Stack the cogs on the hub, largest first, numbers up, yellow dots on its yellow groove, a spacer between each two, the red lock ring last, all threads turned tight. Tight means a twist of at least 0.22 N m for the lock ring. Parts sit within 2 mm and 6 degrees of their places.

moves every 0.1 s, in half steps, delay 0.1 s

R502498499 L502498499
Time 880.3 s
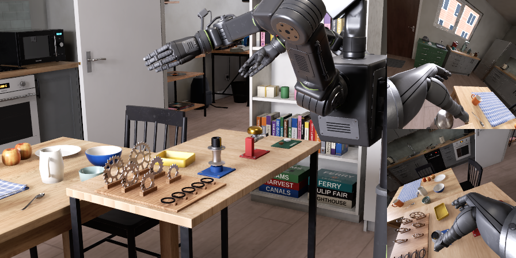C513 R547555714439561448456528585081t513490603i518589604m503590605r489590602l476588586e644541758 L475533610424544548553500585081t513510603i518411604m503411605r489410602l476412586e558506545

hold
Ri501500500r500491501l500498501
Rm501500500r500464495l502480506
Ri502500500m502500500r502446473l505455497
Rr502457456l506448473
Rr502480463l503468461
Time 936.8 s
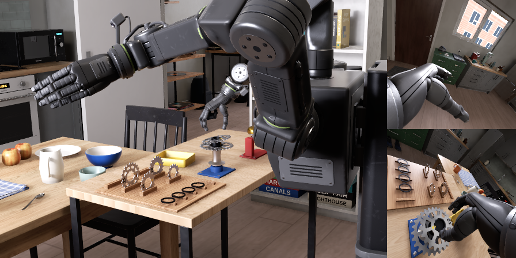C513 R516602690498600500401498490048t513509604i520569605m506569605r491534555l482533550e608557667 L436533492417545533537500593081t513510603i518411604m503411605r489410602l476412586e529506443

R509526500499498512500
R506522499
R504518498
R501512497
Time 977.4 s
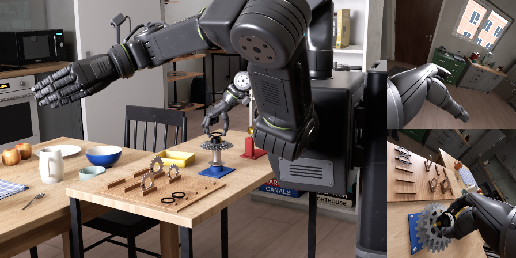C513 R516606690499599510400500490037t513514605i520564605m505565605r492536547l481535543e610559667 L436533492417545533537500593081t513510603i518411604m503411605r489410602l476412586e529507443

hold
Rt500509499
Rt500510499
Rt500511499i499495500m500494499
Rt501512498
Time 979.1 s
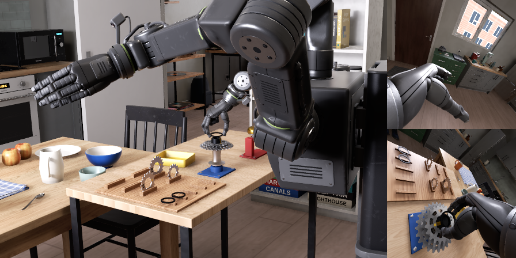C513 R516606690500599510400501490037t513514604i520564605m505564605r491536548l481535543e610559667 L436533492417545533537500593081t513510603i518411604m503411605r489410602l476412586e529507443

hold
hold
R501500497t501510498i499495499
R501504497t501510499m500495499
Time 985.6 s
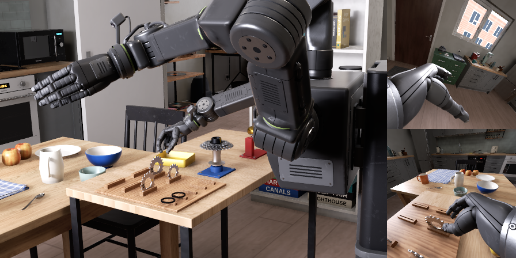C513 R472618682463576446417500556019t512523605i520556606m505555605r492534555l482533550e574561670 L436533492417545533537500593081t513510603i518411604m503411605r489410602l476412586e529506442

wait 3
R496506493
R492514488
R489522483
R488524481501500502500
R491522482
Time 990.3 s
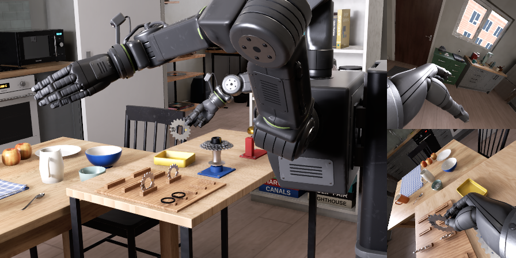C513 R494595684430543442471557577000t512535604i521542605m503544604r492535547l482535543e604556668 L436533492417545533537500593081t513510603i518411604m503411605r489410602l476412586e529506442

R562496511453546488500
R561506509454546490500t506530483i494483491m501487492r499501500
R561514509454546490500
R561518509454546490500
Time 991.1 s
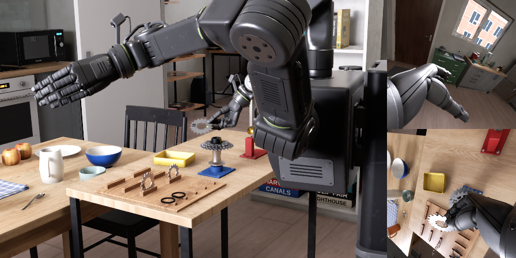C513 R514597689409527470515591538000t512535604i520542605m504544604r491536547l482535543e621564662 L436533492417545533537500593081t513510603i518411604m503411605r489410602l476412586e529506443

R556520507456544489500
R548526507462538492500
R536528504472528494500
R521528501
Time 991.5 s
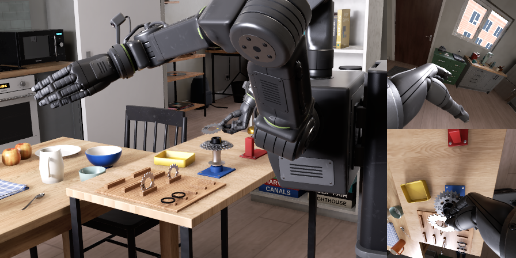C513 R522601691405527485525596511000t512535604i520542605m504544604r491536547l482535543e624566660 L436533492417545533537500593081t513510603i518411604m503411605r489410602l476412586e529506443

R509520500
hold
R502502499500500500500
hold
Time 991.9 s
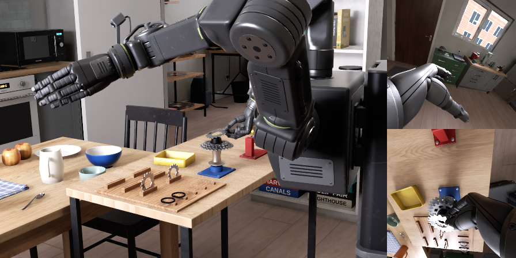C513 R525605692404528489527596503000t512535604i520542605m504544604r491536547l482535543e626566659 L436533492417545533537500593081t513510603i518411604m503411605r489410602l476412586e529506443

hold
R501498497
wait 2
R501504497496504502500
R501508497493506504500e501512497
R501512497491508505500e503512496
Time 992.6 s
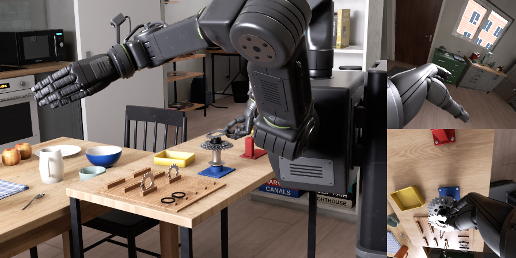C513 R525606691404527491527596501000t512535604i520542605m504544604r491536547l482535543e626567659 L436533492417545533537500593081t513510603i518411604m503411605r489410602l476412586e529506443

R501510497491506505500e502506499
R501510497e502502499
R501506497496502502500
R499502498
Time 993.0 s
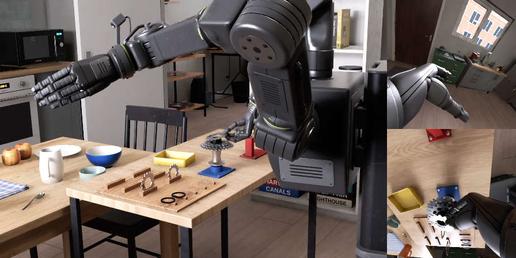C513 R524608691403525492525597496000t512535604i520542605m504544604r491536547l482535543e626568659 L436533492417545533537500593081t513510603i518411604m503411605r489410602l476412586e529506443

hold
Ri495482491m500488493
hold
hold
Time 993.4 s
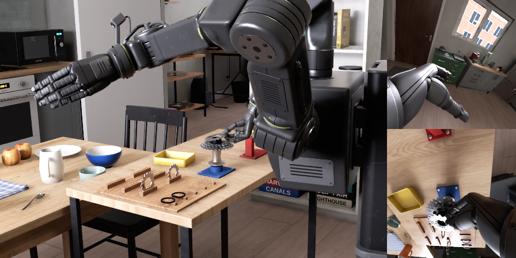C513 R524608692403524493525597496000t512535604i519542606m505544605r491536547l482535543e626568659 L436533492417545533537500593081t513510603i518411604m503411605r489410602l476412586e529506443

Rt503516493i498490496m500494497
Rt501500500i501500500m499500500
Rt500499500i500501500m500501500
Rt500499500i500502500m500501500
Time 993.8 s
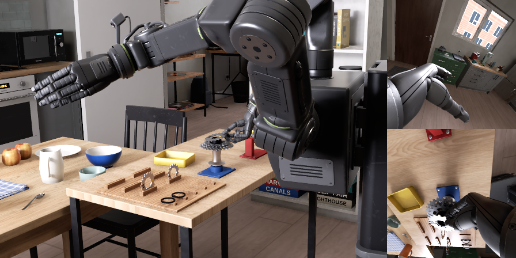C513 R524608691403524492525597496000t512532605i520544606m504545605r491536547l482535543e626568659 L436533492417545533537500593081t513510603i518411604m503411605r489410602l476412586e529506443

Rt500499500i500502500m500502500
Rt500498500i500502500m499503500
Rt500498499i499502499
Rt500499500i499503500m500501500r500500501l500500501
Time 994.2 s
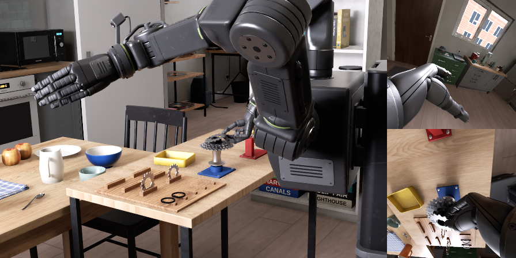C513 R524608691403524492525597496004t512531604i520546606m504548605r491536547l482535543e626568659 L436533492417545533537500593081t513510603i518411604m503411605r489410602l476412586e529506443

Ri500503500m501500500r500498503l500499503
Rm501500500r501497504l501497504
R504498498t501500500r500499504l500499503
R508498498r500500503
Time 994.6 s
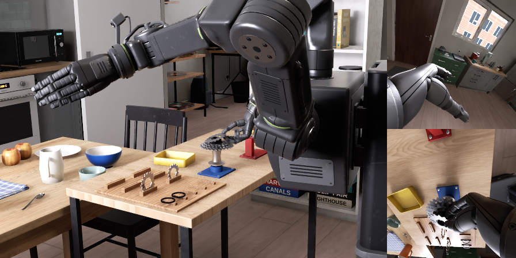C513 R524608691403524492525597496006t512530604i520549606m505548605r492534550l482533546e626568659 L436533492417545533537500593081t513510603i518411604m503411605r489410602l476412586e529506443

R513498500r500500502l501500501
R521498501r500500502l501500501
R526494502l501500501
R530490501r500500502l500500501
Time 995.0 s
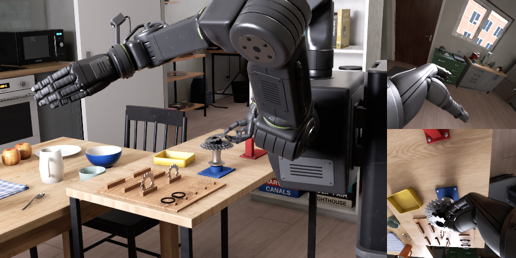C513 R527608692403524493525597496006t513530604i520549606m505548605r492534553l482533548e628569657 L436533492417545533537500593081t513510603i518411604m503411605r489410602l476412586e529506443

R530488501508494503500t500497500i500503500m500504500l500500501
R526486502522484504500l500500501
R517486502538472508500t500495500i500505500m500505500r500500501l500500501
R508488503550462510500t500495500i500505500m500505500l500500501
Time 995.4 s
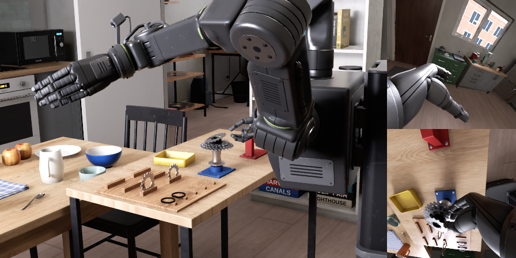C513 R531606692403524489523597504011t513528604i520551606m505551605r492534555l482533549e631570655 L436533492417544533537500593081t513510603i518411604m503411605r489410602l476412586e529506443

R504490503557456511500t500495500m500504500
R501490502560454512500t500491500i500508500m500508500
R499490503560454512500t500487500i500513500m500513500e508520489
R498490501561454514500t500484500i500517500m500516500
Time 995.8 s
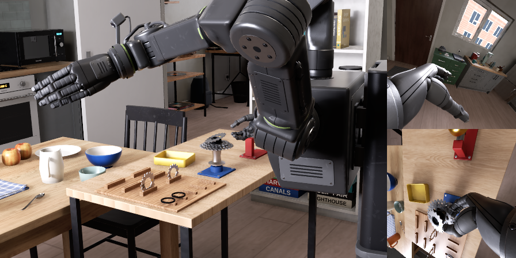C513 R532604692408525470509589545031t512518604i520561606m505561605r492534555l482533550e633572653 L436533492417545533537500593081t513510603i518411604m503411605r489410602l476412586e529506443

R498488501561454514500
R500488500560454512500t500493500
R500488500560454512500
R500488500560454512500
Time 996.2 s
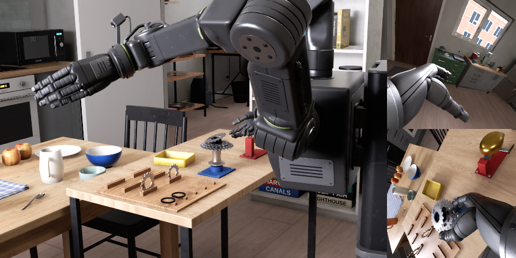C513 R532603692416532455487567573054t512506604i520573606m505572605r492534555l482533550e634575651 L436533492417544533537500593081t513510603i518411604m503411605r489410602l476412586e529506443

R498488501561454514500e497524495
R497488499561454514500e495526496
R497488499561454514500e492528497
R499488498560454512500e490526498
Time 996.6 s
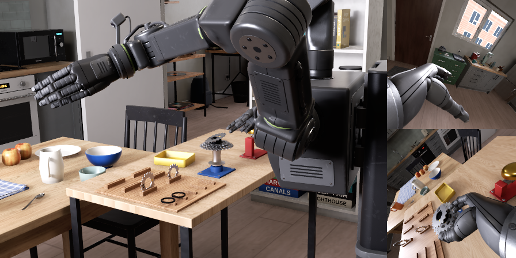C513 R532601692427544447461536584055t512506604i520573606m505573605r492534555l482533550e633579650 L436533492417545533537500593081t513510603i518411604m503411605r489410602l476412586e529506443

R497486499562454511500
R496488497561454509500
R489490497558452504500
R479492495556450496500
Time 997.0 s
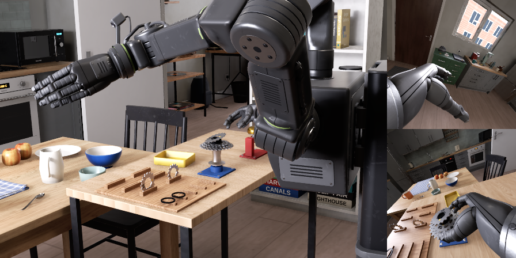C513 R531600692438557447439507579055t512506604i520573606m505573605r492534555l482533550e632582651 L436533492417544533537500593081t513510603i518411604m503411605r489410602l476412586e529506443

R470492495554448488500
R466494495553448482500e458442546
R465496493553448480500e457422547
R464498491554448479500e455416543
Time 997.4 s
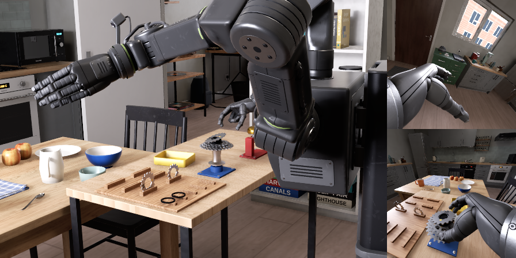C513 R527600692459578453418490556055t512506604i520573606m505573605r492534555l482533550e626578656 L436533492417545533537500593081t513510603i518411604m503411605r489410602l476412586e529506443

R463498490553448480500e450422539
R462498488553448480500
R462498488553448480500
R464498487554448479500
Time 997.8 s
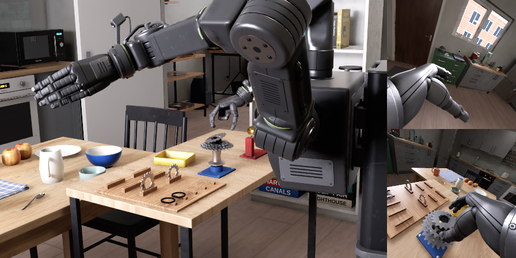C513 R520601691485595474403490520055t512506604i520573606m505573605r492534555l482533550e615562665 L436533492417545533537500593081t513510603i518411604m503411605r489410602l476412586e529506443

R468498490549452482500
R472498490542458485500
R481500494530470489500
R491500496
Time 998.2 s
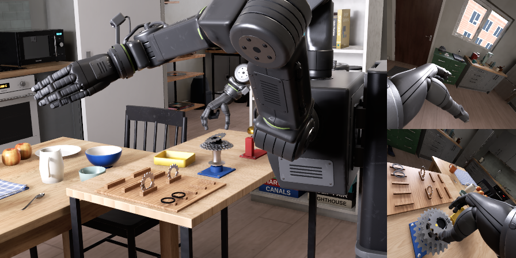C513 R516601690498600497400498492055t512506604i520573606m505573605r492534555l482533550e608557667 L436533492417545533537500593081t513510603i518411604m503411605r489410602l476412586e529506443

hold
hold
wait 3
R496508497501498493500
R491516496502494486500
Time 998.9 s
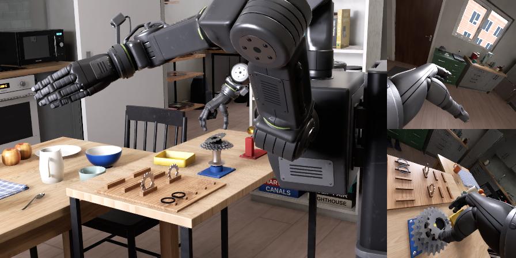C513 R515601690500600500401500490055t512506604i520573606m505573605r492534555l482533550e607556668 L436533492417544533537500593081t513510603i518411604m503411605r489410602l476412586e529506443

R487524496501492479500
R485526497501492479500
R490526498502496486500
R496522497
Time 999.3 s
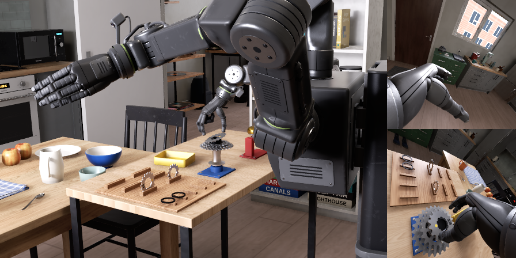C513 R513605690511599500402511485055t512506604i520573606m505573605r492534555l482533550e599553669 L436533492417545533537500593081t513510603i518411604m503411605r489410602l476412586e529506443

R503516496
hold
R506504499500502500500
hold
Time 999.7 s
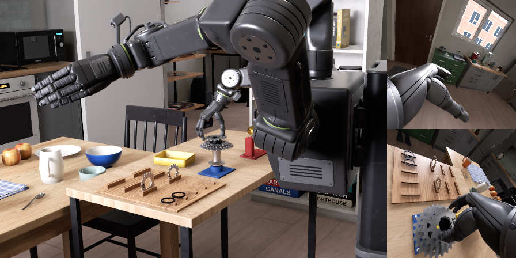C513 R513608690513599501402513485055t512506604i520573606m505573605r492534555l482533550e599553669 L436533492417544533537500593081t513510603i518411604m503411605r489410602l476412586e529506443

R506500499500504500500
R508498498500504500500
R508498498
R506498499
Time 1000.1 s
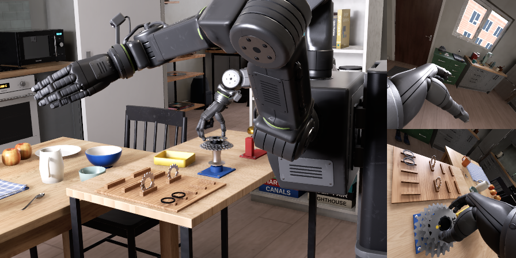C513 R514608690513599501402513487055t512506604i520573606m505573605r492534555l482533550e600554669 L436533492417545533537500593081t513510603i518411604m503411605r489410602l476412586e529506443

hold
R502500499
R499502498
R499502498
